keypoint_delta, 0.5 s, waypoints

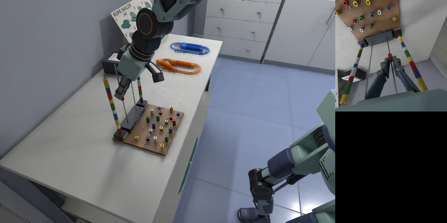R -162 415 522, -47 87 17, -35 -1 -94, 12. Camera 1379, -1 70 72, 100 1 0

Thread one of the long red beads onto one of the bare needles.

R500600500499499496502499504
